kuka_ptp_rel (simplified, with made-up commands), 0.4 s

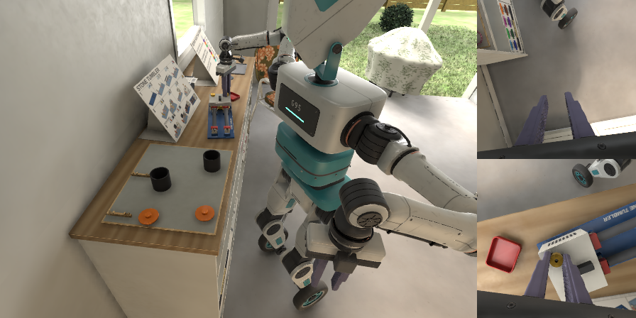R joints 71 134 -83 104 -79 80 -156, 108 -642 95, 0 0 -100, 81 59 0, 22. L joints 98 88 -79 115 -81 108 -96, 340 430 178, 0 0 -100, -82 58 0, 32. Torso joints 371. Base. Camera 640 590 750, -34 -69 -64, -90 43 2

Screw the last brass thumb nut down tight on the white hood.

R: PTP_REL {A1 -1.32, A2 0.08, A3 0.11, A4 -0.10, A5 0.86, A6 -1.04, A7 17.05}
R: GRIP(0.2)
